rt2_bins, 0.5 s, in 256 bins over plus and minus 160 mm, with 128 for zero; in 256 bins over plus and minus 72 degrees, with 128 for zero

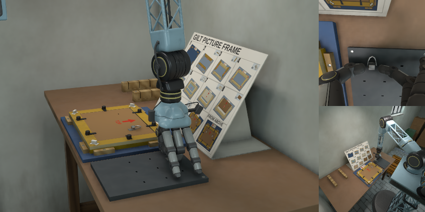R 562 -304 6, 0 0 -100, -10 -100 0, 31, tips 0 -28 158, 30 125 157, 0 26 160, -30 123 159. Base. Camera 26 -1308 538, 42 85 -31, 90 -45 0

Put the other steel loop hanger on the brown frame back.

0 128 128 128 128 128 128 228 128 132 128 128 128 128 128 121 128 128 128 128 128 128 128
